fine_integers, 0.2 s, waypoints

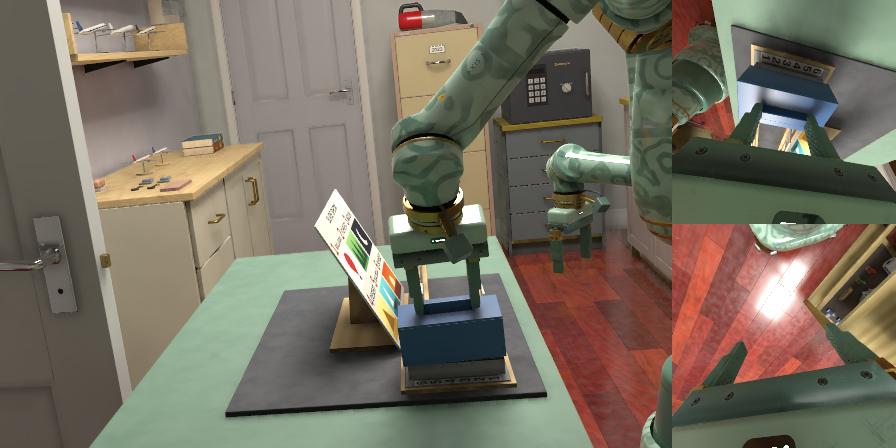R 383 -148 769, 0 0 -100, 0 100 0, 110. L 147 597 952, 18 -28 -94, 77 64 -5, 58. Base. Camera -423 1314 1271, 71 -67 -22, -70 -70 -11
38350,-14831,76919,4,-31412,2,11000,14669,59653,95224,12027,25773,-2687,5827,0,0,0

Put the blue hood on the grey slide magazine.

38346,-14835,76916,3,-31414,-1,11000,14622,59318,94684,12058,25853,-2654,5123,-6,3,0
